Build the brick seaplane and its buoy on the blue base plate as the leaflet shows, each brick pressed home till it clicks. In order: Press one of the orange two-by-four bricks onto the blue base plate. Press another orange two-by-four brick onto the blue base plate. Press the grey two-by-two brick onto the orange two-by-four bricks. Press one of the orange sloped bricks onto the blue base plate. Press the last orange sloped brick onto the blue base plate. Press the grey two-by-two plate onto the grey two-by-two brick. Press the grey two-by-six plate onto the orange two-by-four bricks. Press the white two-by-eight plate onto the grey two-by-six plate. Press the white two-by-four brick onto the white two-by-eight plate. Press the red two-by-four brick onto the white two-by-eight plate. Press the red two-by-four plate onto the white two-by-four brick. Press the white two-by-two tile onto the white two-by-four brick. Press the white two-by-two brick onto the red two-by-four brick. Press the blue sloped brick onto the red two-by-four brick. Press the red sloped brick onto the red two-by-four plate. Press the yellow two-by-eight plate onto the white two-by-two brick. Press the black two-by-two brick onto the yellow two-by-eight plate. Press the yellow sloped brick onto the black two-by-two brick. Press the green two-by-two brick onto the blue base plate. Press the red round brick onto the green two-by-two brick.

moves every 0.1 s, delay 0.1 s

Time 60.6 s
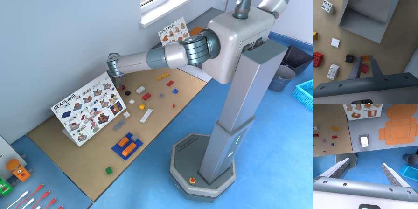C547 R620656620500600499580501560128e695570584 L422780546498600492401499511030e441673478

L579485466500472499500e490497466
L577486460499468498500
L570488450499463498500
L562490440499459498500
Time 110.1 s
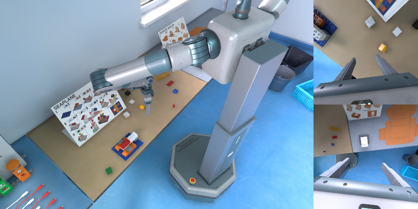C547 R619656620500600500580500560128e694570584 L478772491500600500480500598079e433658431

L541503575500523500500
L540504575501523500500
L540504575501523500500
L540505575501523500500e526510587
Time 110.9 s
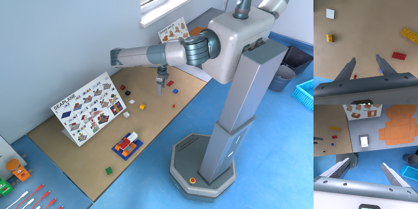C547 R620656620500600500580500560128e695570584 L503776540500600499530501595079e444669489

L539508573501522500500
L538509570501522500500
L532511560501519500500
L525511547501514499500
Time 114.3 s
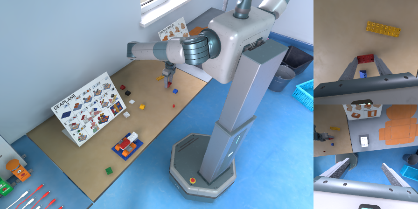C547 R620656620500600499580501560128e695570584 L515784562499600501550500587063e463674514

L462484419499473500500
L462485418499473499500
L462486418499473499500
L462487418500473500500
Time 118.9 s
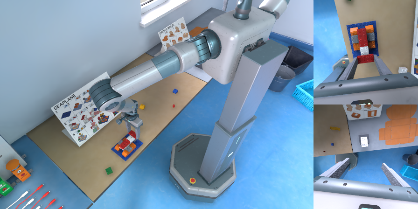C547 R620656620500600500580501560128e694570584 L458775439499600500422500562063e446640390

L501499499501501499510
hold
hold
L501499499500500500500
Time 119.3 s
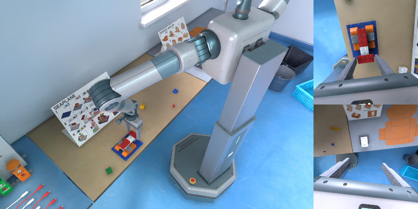C547 R619656620500600500580500560128e694570584 L458775439500600501422500563073e447639390

L501498499
L500492499
L501485502
L504482516499499501500
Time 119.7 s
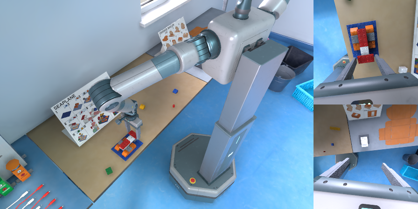C547 R619656620500600500580500560128e694570584 L458775439500600500422500563073e447639389

L509484533
L515489553499498501500
L521495567498498501474e476531550
L524500575498497502500e473538567
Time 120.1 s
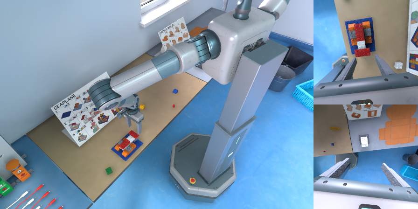C547 R620656619500600500580500560128e694570584 L460770447499600500421500562073e445640392

L525503578498497502500e474539575
L523505579498497502500e478538580
L519507579498497502500e484537582
L511508580499497502500e489531582
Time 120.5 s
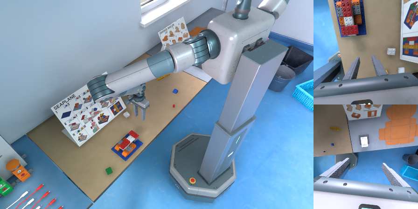C547 R619656620500600500580500560128e694570584 L467771472498600497419500559047e437652414

L502510580498497501500
L487511578499497501500
L473512574499497501500
L459513566499497502500
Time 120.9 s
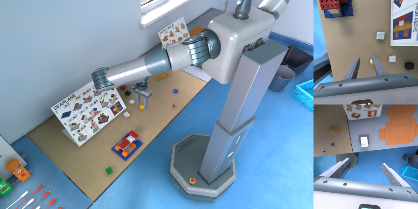C547 R619656620500600500580500560128e695570584 L468774498497600495417500556047e433662440

L451514557e503505547
L453514543499498501500
L461514530
L474509517
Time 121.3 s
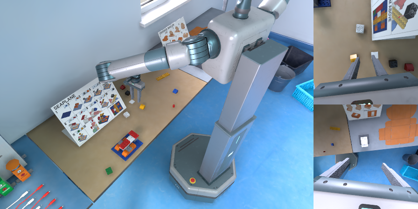C547 R619656620500600500580500560128e695570584 L453779517496600492416500554047e434664455

L486505508
L495501503501500501500
L499500500
hold
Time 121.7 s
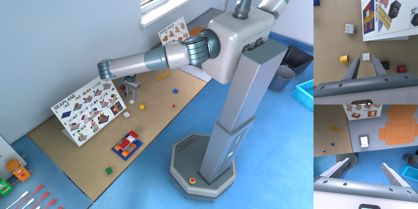C547 R619656620500600500580500560128e695570584 L447782522496600492415501553047e435665459

hold
L499512498500504500500
L499524498500508500500
L499525497500508500500
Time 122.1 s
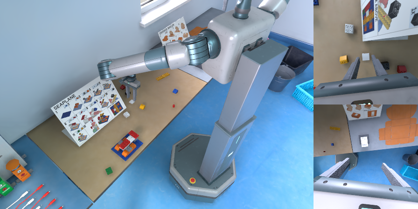C547 R620656620500600500580500560128e695570584 L447782522495600493416500554047e435665459

L500518498
L500509499
L500504499501501500460
L500501499501500500460
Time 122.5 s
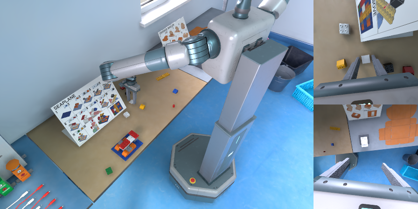C547 R619656620500600500580500560128e695570584 L446789521495600493420500560047e436669461

L500500499500500500460
L500499499500500500490
L501499499500500500490
L501497499500500500490
L503493497
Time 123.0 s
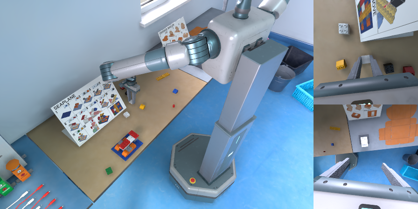C547 R620656620500600500580500560128e695570584 L446790521495600493420500560031e436669461

L514482488
L527472476
L540468460
L546470447e493486461
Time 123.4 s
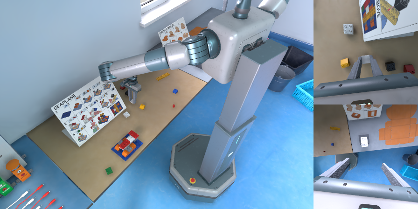C547 R619656620500600499580500560128e695570584 L450785519494600493420500560031e435667457

L544473435500501500500e495486454
L536476427e497485444
L523479420e500481435
L510482416e503476428
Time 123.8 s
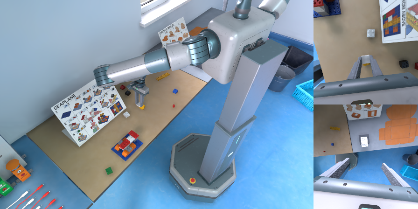C547 R620656620500600499580501560128e695570584 L464776500494600494421499561031e433662442

L497485415499501499500
L487487415
L479489417
L474491417
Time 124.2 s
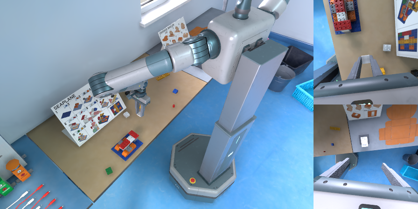C547 R619656620500600500580501560128e695570584 L465771473494600493421499561031e436654418

L472494418500501500500
L472497419
L476503428
L482508441
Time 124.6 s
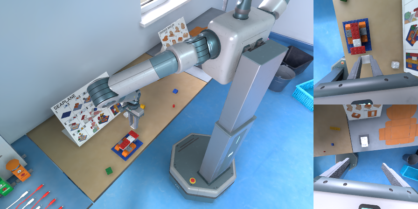C547 R619656620500600500580500560128e695570584 L457769447495600493422500562031e444641394

L489510462
L494509480
hold
hold
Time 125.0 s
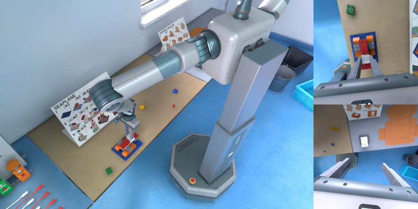C547 R619656619500600500580500560128e694570584 L452772432495600494422500562031e448636387

hold
hold
hold
hold
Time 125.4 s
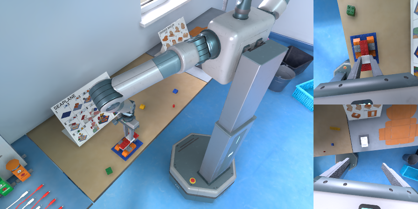C547 R619656620500600500580500560128e694570584 L452773431494600493422500562031e448636387

hold
L501500501
hold
hold
hold
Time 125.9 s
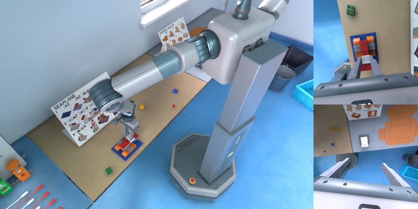C547 R619656620500600500580500560128e694570584 L452773431494600493422500562031e448637387

L502501500
L503503501500501500500
L503504501
L502503502
L500502502
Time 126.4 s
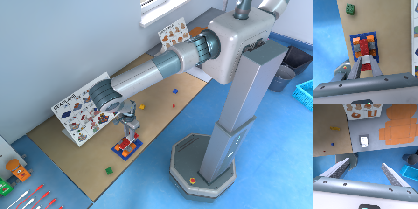C547 R619656620500600500580500560128e694570584 L452774432495600493422500563031e448637388

hold
L500500501
L502500500
L503500499
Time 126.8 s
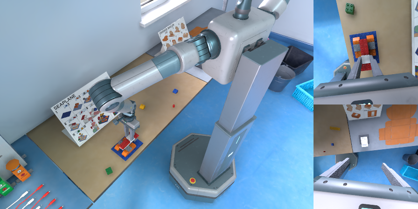C547 R619656620500600500580500560128e694570584 L452774432495600493422500563031e447638388

L503500498
L502500499
L500501500
L500505500
